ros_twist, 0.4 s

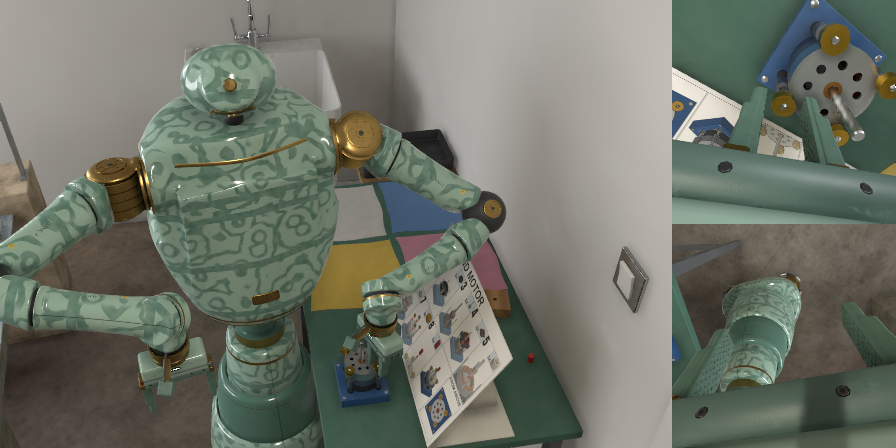R 354 -208 275, 0 1 -100, 1 -100 -1, 98. L 276 206 106, -1 -2 -100, -98 -19 1, 31. Base. Camera 1215 -180 1335, -74 23 -63, 32 95 -2

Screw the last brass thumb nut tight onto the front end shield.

right_twist: {linear: {x: 0.000, y: 0.000, z: 0.000}, angular: {x: 0.00, y: 0.00, z: 0.00}}
right_gripper: {position: 0.098}
left_twist: {linear: {x: 0.001, y: 0.000, z: -0.001}, angular: {x: 0.00, y: 0.00, z: 0.00}}
left_gripper: {position: 0.025}
cmd_vel: {linear: {x: 0.000, y: 0.000}, angular: {z: 0.000}}
